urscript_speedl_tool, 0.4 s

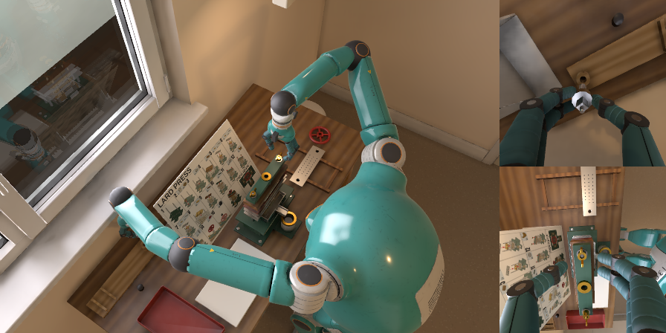R 84 1193 840, 0 100 0, 84 0 -55, 44, tips 0 -31 145, 12 30 146, -12 30 146. L -398 1392 640, 1 100 -1, -89 0 -45, 20, tips 0 20 145, 12 -17 146, -12 -17 146. Base. Camera 1511, -1 84 55, 100 1 0

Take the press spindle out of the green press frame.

speedl(in_tool([0.000, 0.000, 0.000, 0.00, 0.00, 0.00]), a=5) # right
rq_move(166) # right
set_thumb([0.000, 0.000, 0.000]) # right
set_index([0.000, 0.000, 0.000]) # right
set_middle([0.000, 0.000, 0.000]) # right
speedl(in_tool([0.019, 0.002, 0.046, 0.01, -0.02, 0.02]), a=5) # left
rq_move(245) # left
set_thumb([0.000, 0.000, 0.000]) # left
set_index([0.000, 0.001, -0.004]) # left
set_middle([0.000, 0.000, 0.000]) # left
set_base([0.000, 0.000, 0.000])
